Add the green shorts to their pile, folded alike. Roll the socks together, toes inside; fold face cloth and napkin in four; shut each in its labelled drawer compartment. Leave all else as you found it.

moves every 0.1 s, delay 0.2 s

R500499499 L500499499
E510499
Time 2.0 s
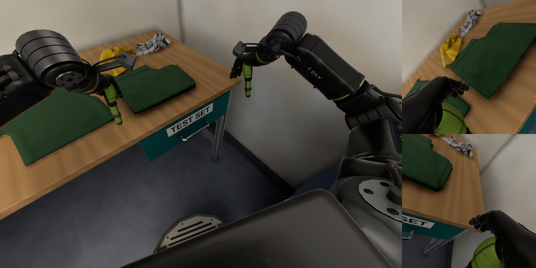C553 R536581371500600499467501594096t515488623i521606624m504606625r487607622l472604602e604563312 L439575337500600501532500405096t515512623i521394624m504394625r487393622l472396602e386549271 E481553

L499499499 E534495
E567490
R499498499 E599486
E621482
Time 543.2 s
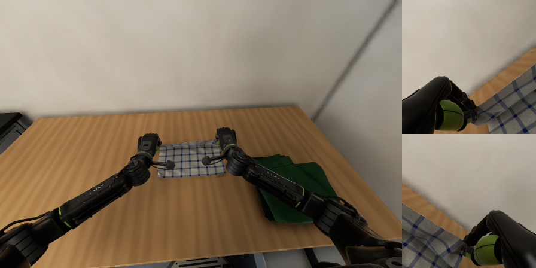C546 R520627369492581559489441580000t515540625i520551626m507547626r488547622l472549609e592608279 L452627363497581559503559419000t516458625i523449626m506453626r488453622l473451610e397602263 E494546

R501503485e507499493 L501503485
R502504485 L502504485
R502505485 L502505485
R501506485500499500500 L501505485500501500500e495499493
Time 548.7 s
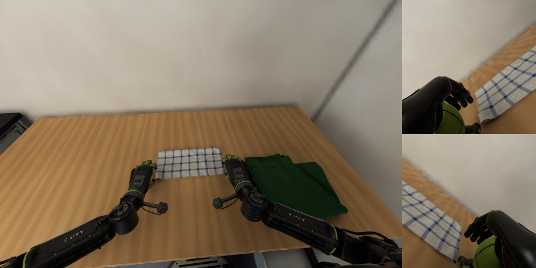C545 R527639338490584553484446583036t515521625i521573625m504573625r488573622l472575609e605608259 L450639333500584554499554416038t515479624i521427625m504426625r488426622l473424610e388602242 E494546

R502478499492494498500t500495500i500505500m500505500r500504500l500505500 L498478498491506501500r500496500
R502477499492494498500t500496500i500504500m500504500r500505500l500504500e512478519 L499477499492506500500t500504500i500496500m500496500r500496500l500496500
R501478498493495498500t500497500i500503500m500503500l500503500e510480517 L499479499493505500500
R500481498495496499500t500497500i500503500m500503500r500503500l500503500 L500482499494504500500t501502500m500497500r500498500l500498500
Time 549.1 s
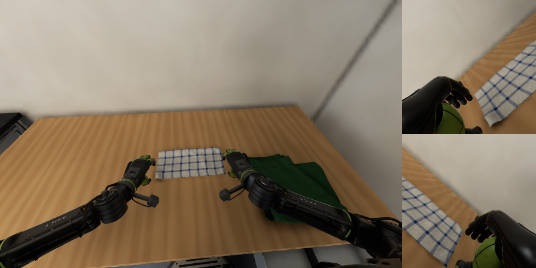C545 R528632337488591541474458587048t515515625i521578625m504579625r488579622l473581609e610601265 L450631332504591542490542410049t514485624i521421625m504421625r487421622l473419609e382593246 E494546

R500486499496497499500i500502500l500502500 L500486499496503500500l500499500
R500490500497498500500 L500490499498502500500r500499500
R501494500499499500500 L499494499499501500500t500501500
R501497499 L500497499
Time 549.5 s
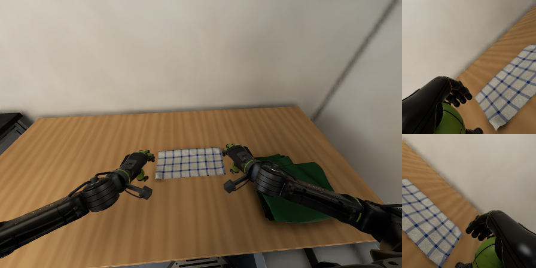C546 R528625337488594533468465588055t515512625i521582625m504582625r488582622l472585609e613594271 L450625331506594534485535408054t515488624i521419625m504418625r487418621l472416609e378586249 E494546

hold
hold
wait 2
R497499504499497499500 L502499500499503501500i500499500
R494500509498493499500t500499500i500501500r500501500 L505500501499507501500t500501500r500499500l500499500
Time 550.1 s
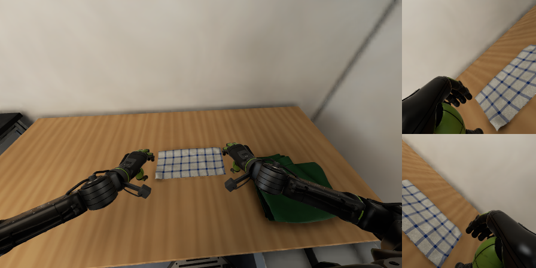C546 R528624337488594532468465588055t515512625i521582625m504582625r488582622l472585609e614593271 L449624332506594534484534407055t515488624i521419625m504418625r487418621l472416609e378585250 E494546

R491500514498490499500 L509500502498511501500
R489500517498488498500i500501500m500501500r500501500l500501500 L511501502497514502500i500499500m500499500r500498500l500499500
R487500519498486498500 L512501502497515502500r500499500
R487500518497486498500t501499500i500501500m500501500r500501500l500501500 L512501502497515502500t500501500i500498500m500499500r500499500l500499500
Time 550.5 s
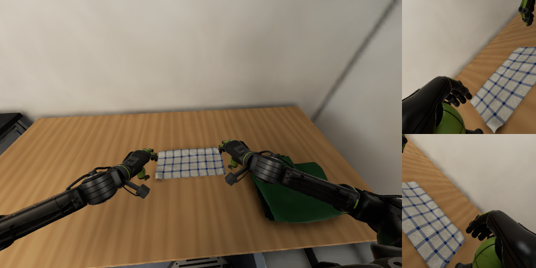C545 R526625341487595529459468586056t514511625i521582625m504582625r488583621l472585609e613591275 L452624332508595531474532409056t515489624i521418625m504418625r487417621l472415609e378584252 E494546

R488500516497486498500m500501500 L512501501497515501500
R488500516498486498500t500498500i500501500m500501500r500501500l500501500 L512501501497514501500t500502500m500499500r500499500
R488500515498486498500i500501500r500501500 L512501502497514502500t500501500
R487500514497487498500i500501500m500501500r500501500l500501500 L512501502497515502500t500501500i500499500m500498500r500499500l500499500
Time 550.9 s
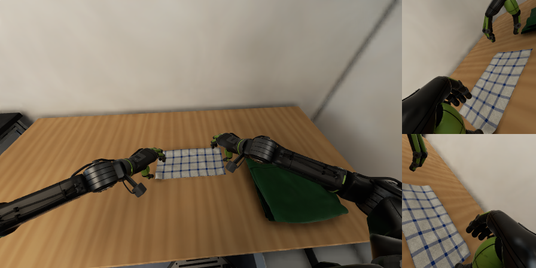C546 R519626349485597521439474575058t515511625i521583625m504583625r488584621l472586609e610587284 L458626333512597523451526417058t515490624i521416625m504417625r487416621l472414609e378580256 E494546

R487501514497487498500i500501500r500501500 L512501502497515501500t500501500r500499500
R487501512498486498500t500499500i500501500m500502500r500501500l500501500 L511502502497515501500i500499500r500499500e504487519
R488501510498486498500i500501500r500501500 L511502502497515502500t500501500r500499500
R488501509498486498500t500499500i500501500r500501500 L512502502497515502500t500501500i500499500r500499500l500499500
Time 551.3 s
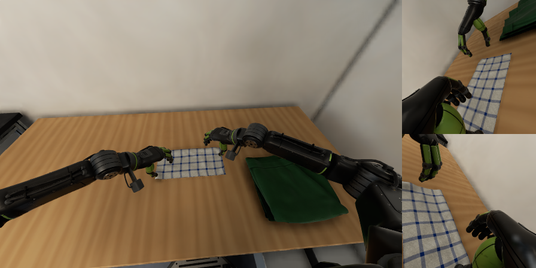C546 R513627356484598514424479561060t515509625i521584625m504584625r488585621l472587609e605583293 L463627334513598516433521429060t515491624i521416625m504415625r487415621l472413609e379577263 E494546

R484502510498486497500i500501500r500501500 L515502502498514502500r500499500
R480504510499486497500t500499500i500501500r500501500l501501500 L518503503499514502500t500501500i500499500m500499500r500499500
R478505509499485497500r500501500e470498519 L519505503499515503500
R478506509499485496500t500499500i500501500m500501500r500501500e468498518 L519507503498514504500t500501500i500499500m500498500r500499500l501499500
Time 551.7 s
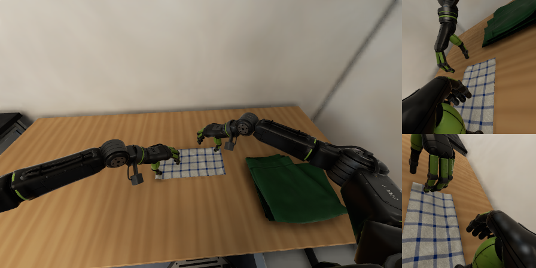C546 R507628360486599507411484544062t515508625i521585625m504586625r488586621l472588609e597580301 L469628335513599509418516445062t515492624i521415625m504415625r487414621l472412609e383573272 E494546

R479506509500485496500t500499500e466500516 L519507503498514504500t500501500
R480508506500485497500t500498500i500501500m500501500r500501500l500501500e465501514 L518507502499514503500t500502500i500499500r500499500
R482507505499486497500t500499500e465500512 L516507502499514503500t500501500
R484508503499486496500 L515508502499514503500
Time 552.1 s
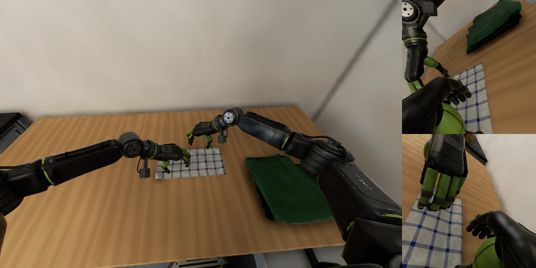C546 R499631364490599503404489525063t515508625i521586625m504586625r488587621l473589609e583580308 L477631336509599504408510462064t515492624i521414625m504413625r487413621l472410609e391574281 E494546

R485510500500487497500 L515510502499513503500
R486513498500489498500 L514512502499510502500
R489516497500492498500 L513515502500507502500
R492516497500495498500 L511515502500506502500
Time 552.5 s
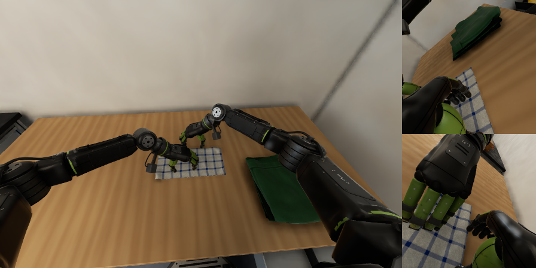C546 R490636365494600500400494502065t515507625i521587625m504587625r488587621l473589609e569580312 L484636338505600501401505484065t515493624i521413625m504413625r487413621l473411609e400576288 E494546

R495513497501496498500 L507513500500504501500
R498509497 L503509499500503501500
R500504497500499500500 L501504499
hold
